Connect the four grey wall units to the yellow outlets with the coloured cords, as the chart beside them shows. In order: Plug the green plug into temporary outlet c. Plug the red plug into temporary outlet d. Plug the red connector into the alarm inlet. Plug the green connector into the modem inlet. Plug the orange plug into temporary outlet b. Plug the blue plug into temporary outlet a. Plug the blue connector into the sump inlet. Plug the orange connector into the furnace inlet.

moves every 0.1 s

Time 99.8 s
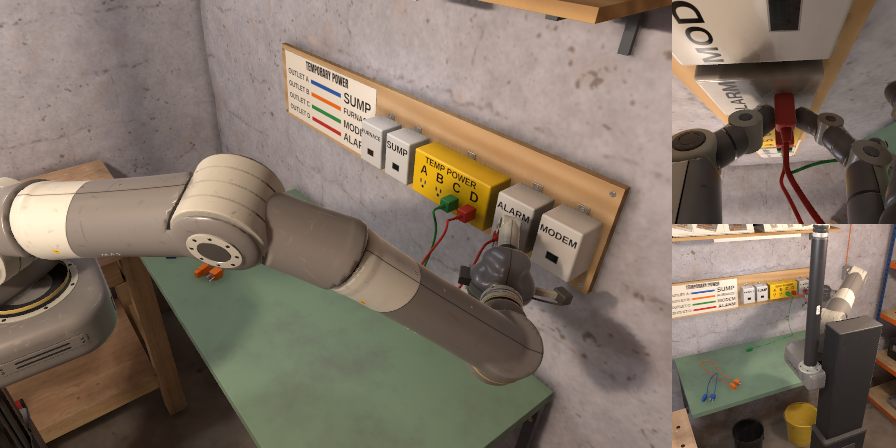C534 R574632430527505596490599497012t500482674i530595676m500518677r470595676e473574362

R500500501t500497500m500502500
R498500496t500497500m500503500
R495500489t500491500i500509496m500508500r500509496
R490499479t500487501i500519490m500511500r500517491
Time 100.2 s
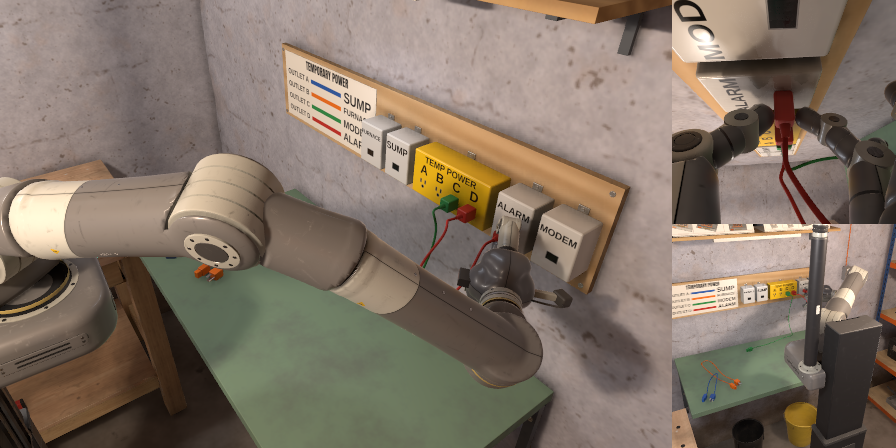C534 R573632428527505596490599497021t500478675i530596675m500522678r470596676e472573361

R484499471500499500500t500489501r500517490
R474500468498498503500i500519488r500516489
R464503469495496507500i500513491r500515489
R456505479492495510500i500510492
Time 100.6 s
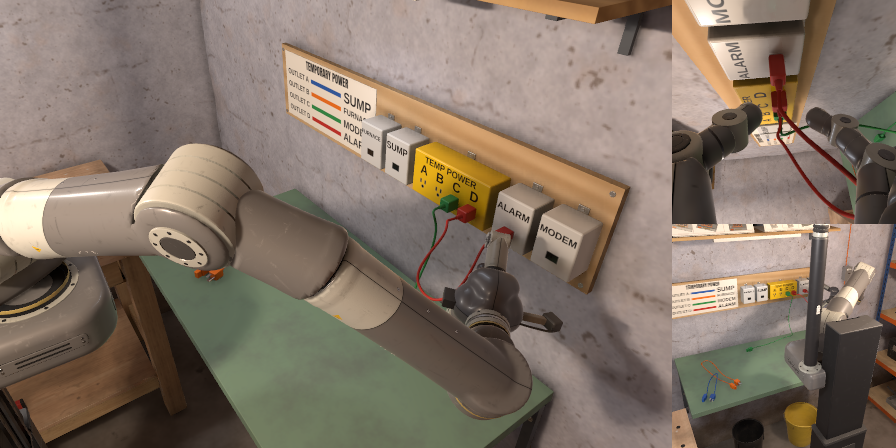C534 R562633414525510596485599494040t500468676i530620662m500531678r470617663e467566354

R452507490490494512500r500507494
R452509498489493513500i500503497
R452510500489493514500i500504496
R452509500489493515500
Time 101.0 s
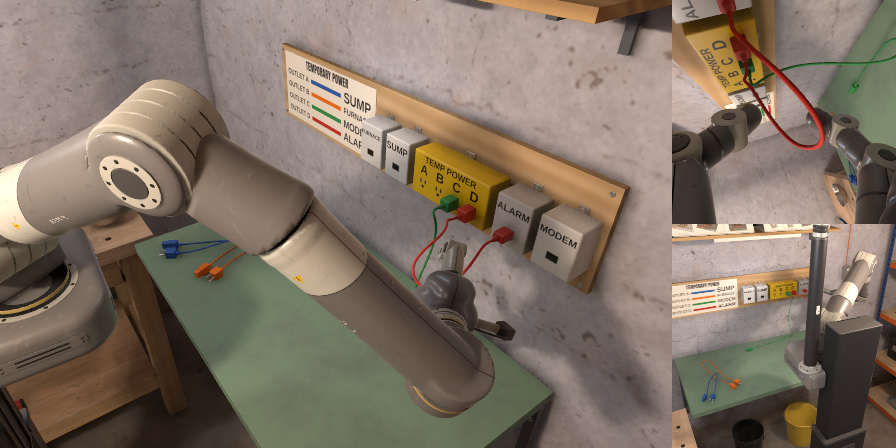C534 R541637411513528595468592477040t500467676i530621660m500531678r470623658e460550357

R451509499488493514500r500501499e486472513
R452510500488493514500i500503497
R454510503488494514500
R460510508486495513500
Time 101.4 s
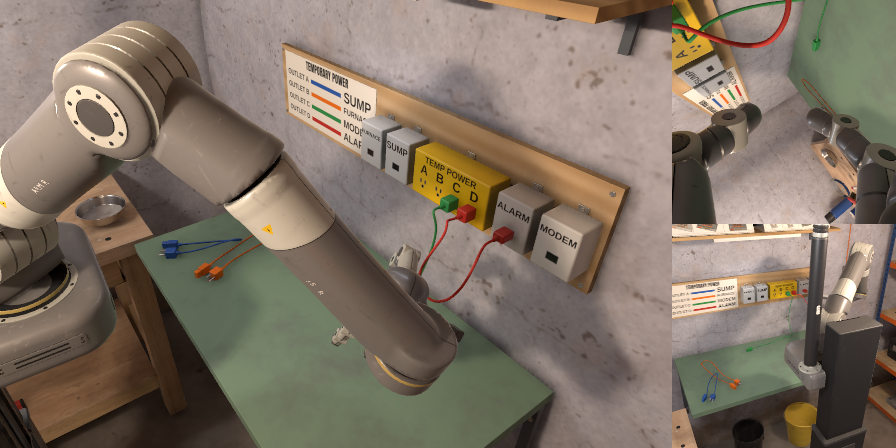C534 R520641411498545589452578460040t500467676i530621660m500531678r470624657e454539363

R466511514485495511500
R472511521484495510500i500503497
R478512525482496508500
R482512528482497507500
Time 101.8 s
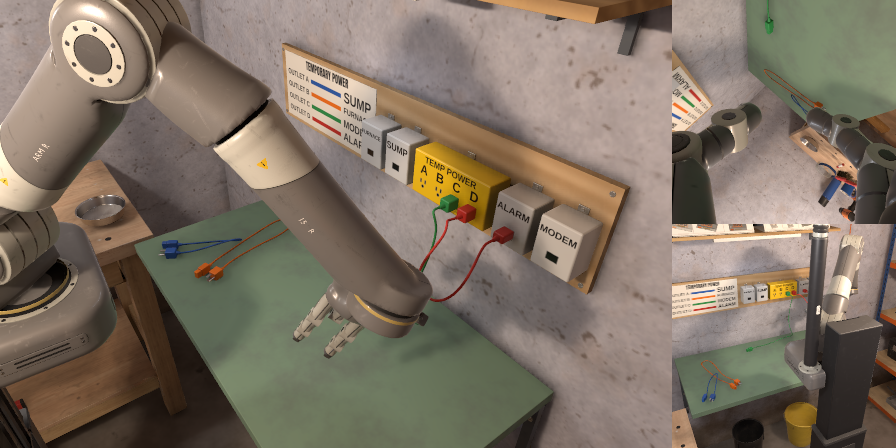C534 R507647418486563576445559441040t500467676i530620661m500531678r470624657e450530376

R483511529482498507500i500503497
R483511529482498507500
R482512528482498506500i500503497
R481512530481499504500i500506494
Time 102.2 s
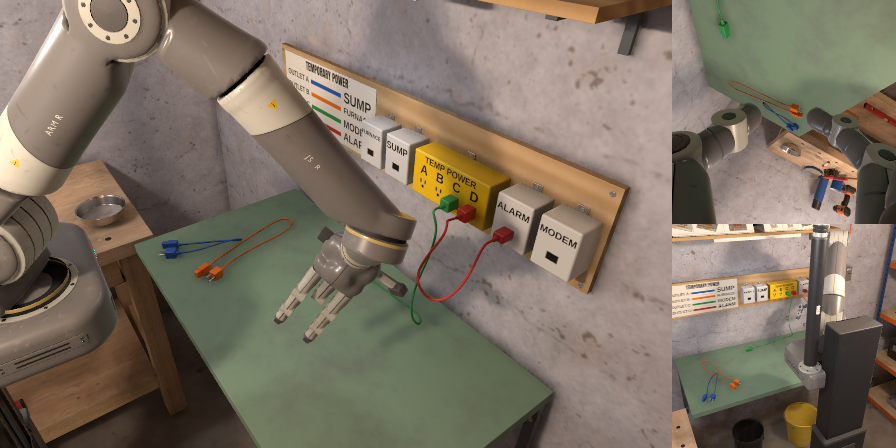C534 R499652430476579557442535427040t500467676i530618663m500531678r470624657e447526392

R480513532481500502500
R478513533481500499500i500507494
R478514533481500496500
R478513533482501494500i500503497
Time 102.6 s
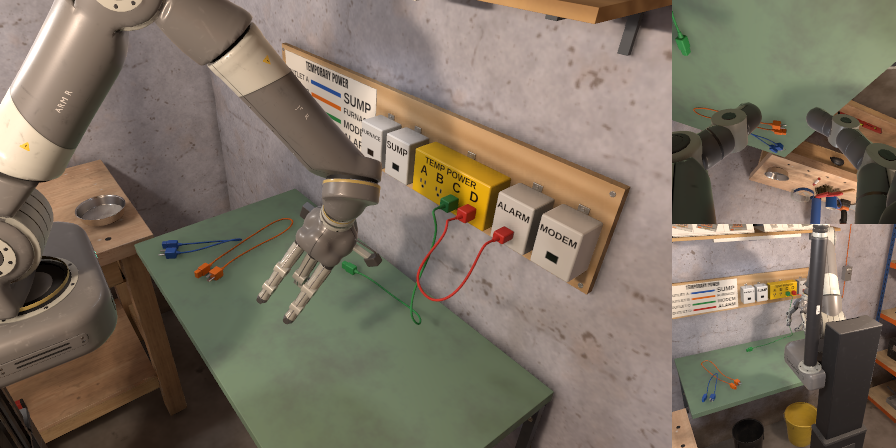C534 R490659444477592533441514420040t500467676i530622660m500531678r470624657e440522409

R478514533482502494500i500503497
R482514534483501494500e483500537
R487515535484501493500i500505496e486505537
R496517539487501492500
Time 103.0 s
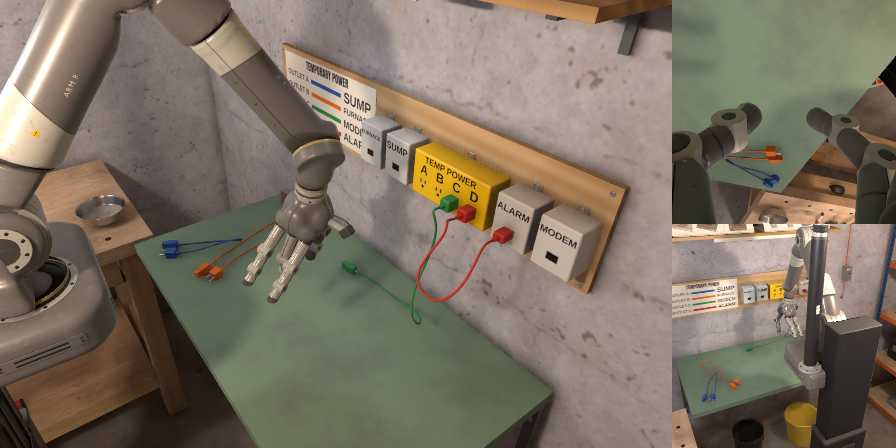C534 R482665458486599509440499420040t500467676i530622660m500531678r470624657e433522425

R505518545489501490500
R514519548491501489500i500501499
R520519548493502489500e485530555
R522518546495502490500e479536558
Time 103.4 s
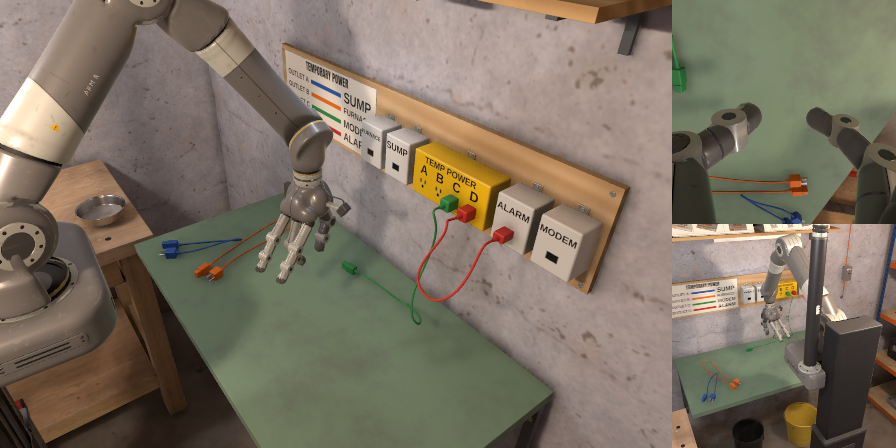C534 R487674477501600495438497422040t500467676i530625656m500531678r470624657e428533447

R522518546496501489500e474541557
R522518546495500489500e472546554
R522518546495500489500e473552550
R523519546495500489500e479555542
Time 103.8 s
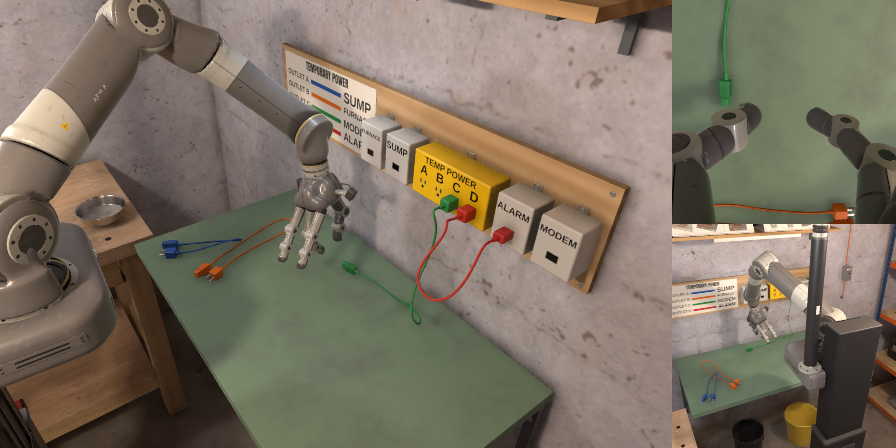C534 R497681498515598488437500423040t500467676i530625656m500531678r470624657e417553470

R523521545496501489500
R520525538497501490500
R517529529497500492500
R513528516498500495500
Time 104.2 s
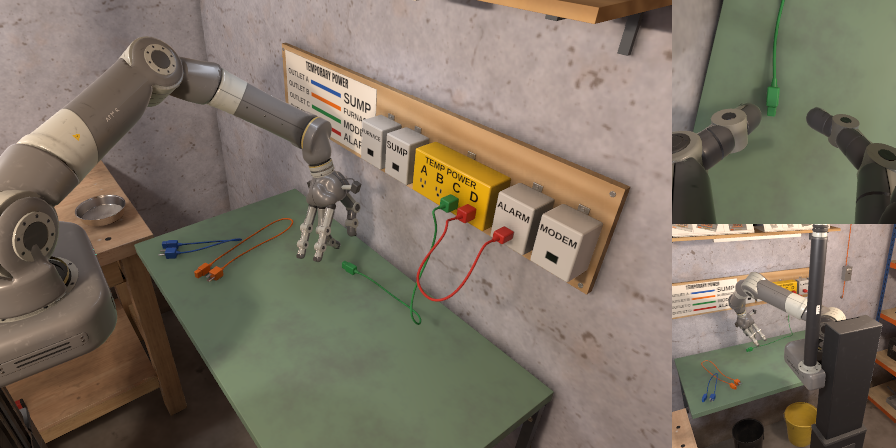C534 R506691515528594481436504423040t500467676i530625657m500531678r470624657e415576481

R508525504e501529506
R505516498e498516503
R501507498
hold
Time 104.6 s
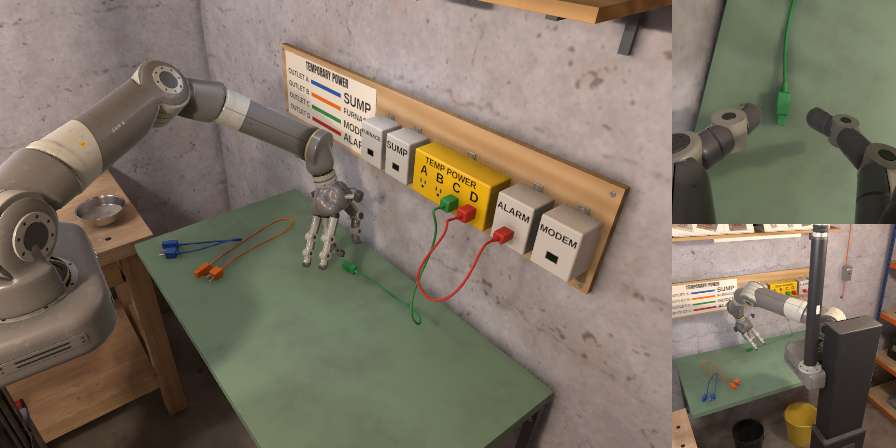C534 R508698516530593481436505423040t500467676i530625657m500531678r470624657e415584483

hold
hold
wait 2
R501500499
hold
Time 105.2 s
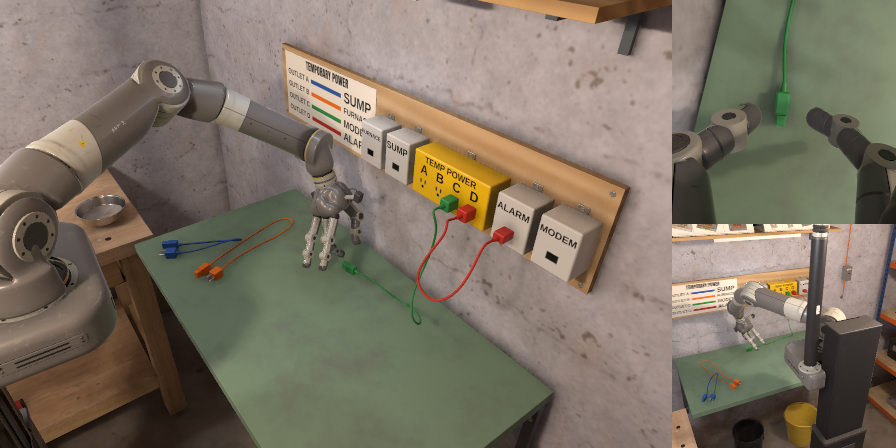C534 R508699516530594481436505423040t500467676i530625657m500531678r470624657e415584483

hold
hold
R501509499500498500500
R503518497500496500500
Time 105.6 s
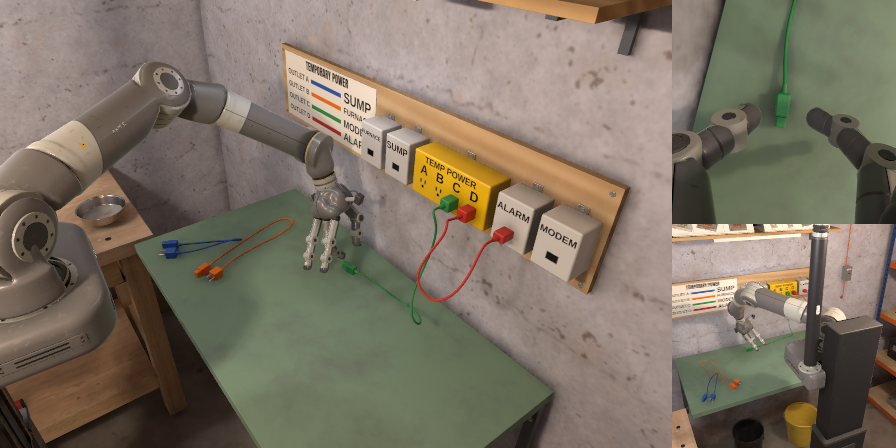C534 R508701515530594482438505422040t500467676i530625657m500531678r470624657e416585483

R504525496501495500500
R505527497501495500500
R504526497501496500500
R503523499
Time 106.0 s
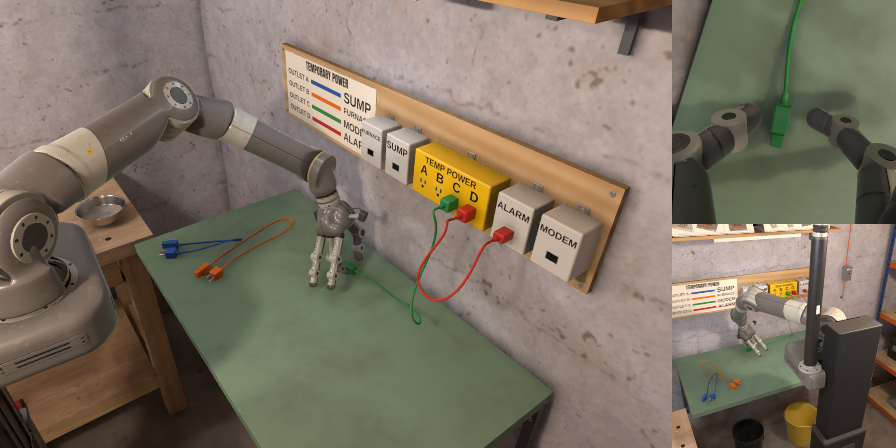C534 R510713514531594484443505418040t500467676i530625657m500531678r470624657e418591482

R502517499500499500500
R502511499
R501505499
Rm500500501
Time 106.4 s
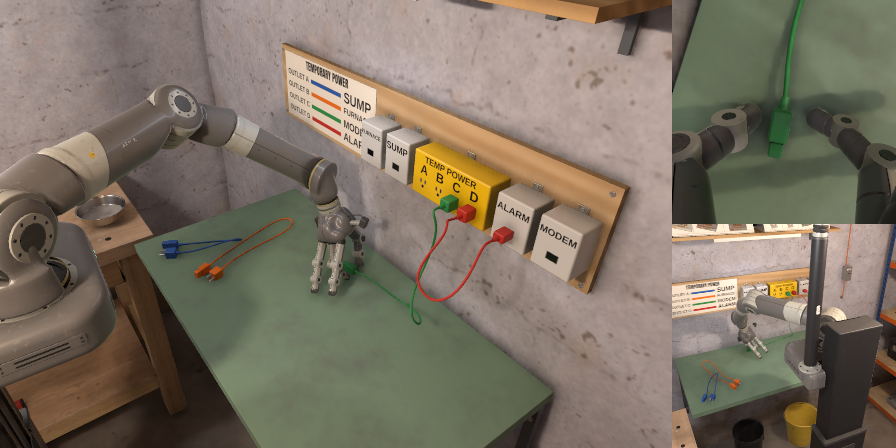C534 R511716514531594484443505418040t500467676i530625657m500530677r470624657e420596482

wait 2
Rt500504500m500497501
R501503500
Rt500504500m500497501
Rt500504500m500496500
Rt500504500
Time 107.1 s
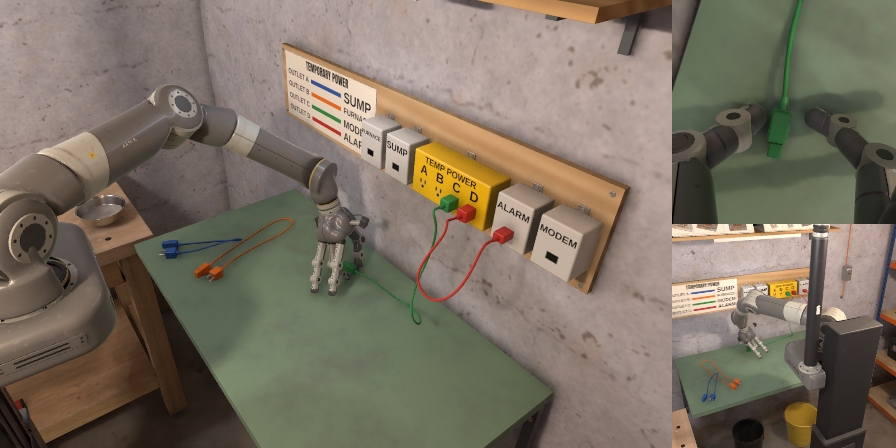C534 R511716513531594484443505418034t500472675i530625657m500529678r470624657e420596482

Rt500504500m500496500
Rt500504500
Rt500504501
Rt500504501m500496501
Rt500504500m500501501
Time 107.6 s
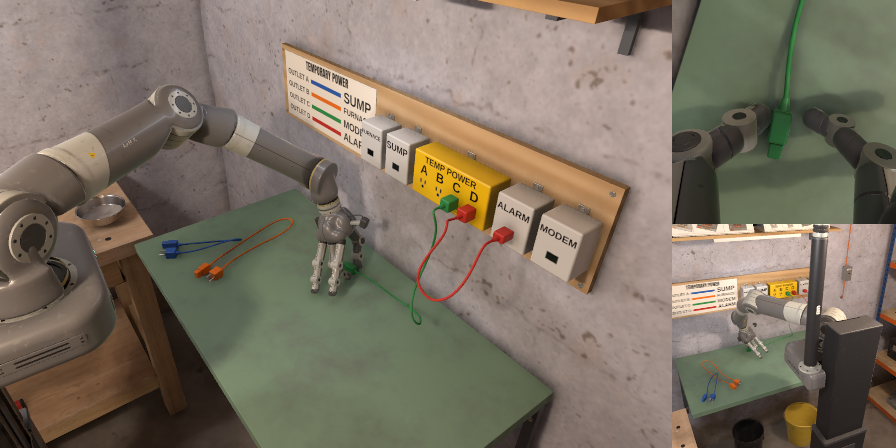C534 R511716513531594484443505418027t500477676i530625657m500527677r470624657e420596482

Rt500506500
Rt500506500
Rt500505500
Rt500506500
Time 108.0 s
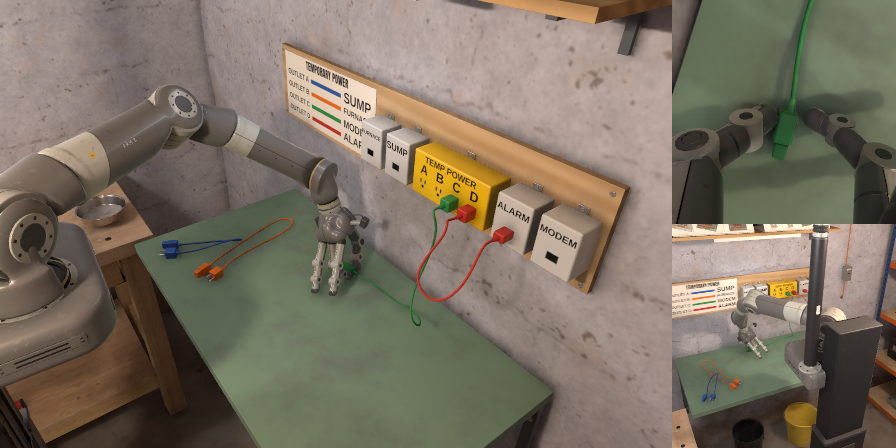C534 R511716514531594484443505418022t500482676i530625657m500528678r470624657e420596482

Rt500506500
Rt500506500
Rt500506500
Rt500506497i500498501m500492498r500499501
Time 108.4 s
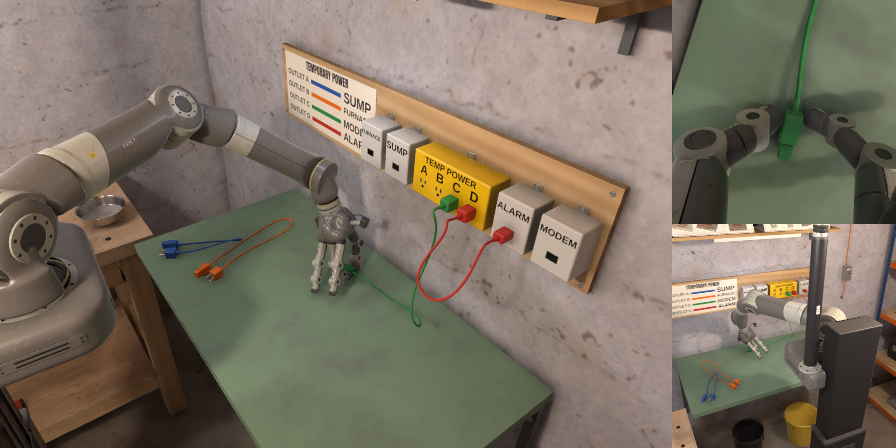C534 R511716514531594484443505418017t500488676i530625657m500528678r470624657e420596482

Rt500515492i500495504m500474491r500496504
Rt500525485i500493506m500458480r500493506
Rt500526484i500492506m500455477r500492506
Rt500525485i500492506r500492506
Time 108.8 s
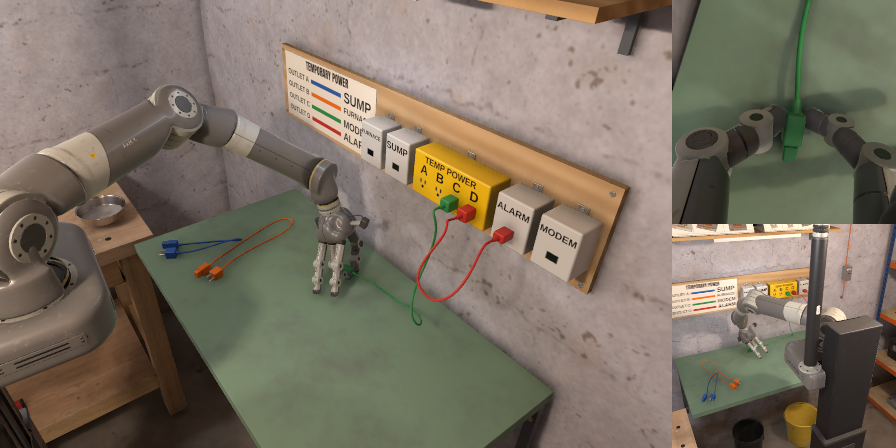C534 R511716513531594484443505418011t500492674i530619662m500526677r470618662e420596482

Rt500524486i500492506r500492506
Ri500492505m500456478r500492505
Ri500492505r500492505
Ri500492505m500455477r500492505
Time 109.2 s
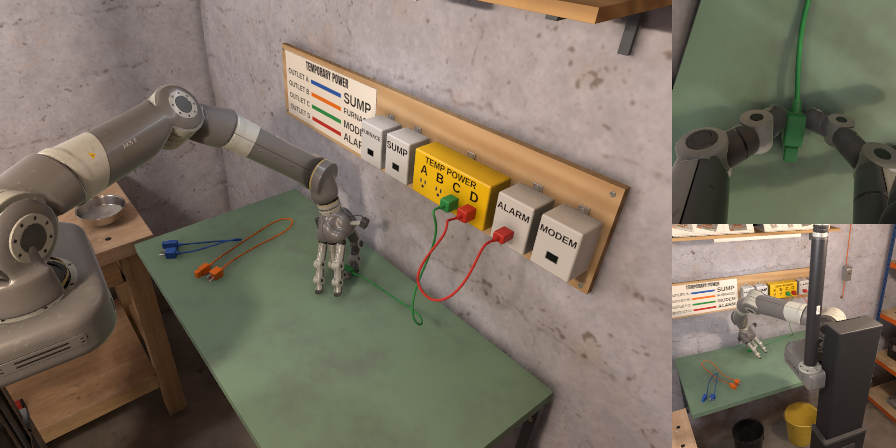C534 R511716513531594484443505418011t500492674i530609669m500526677r470612666e420596482

Ri500492505r500492505
Ri500492505r500492505
Ri500491504r500492505
hold
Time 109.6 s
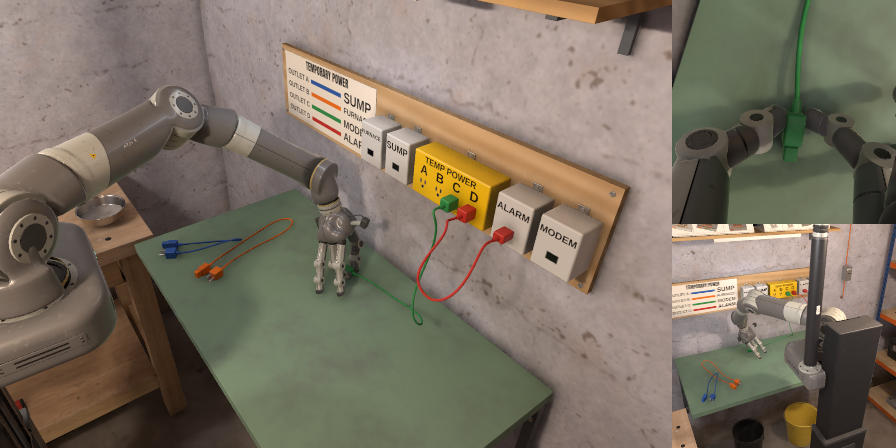C534 R511716513530594484443504418011t500492674i530599674m500526677r470611667e420596482

R498499500
R495493497
R490485494i500499501r500492505
R484476490501501499500r500492505
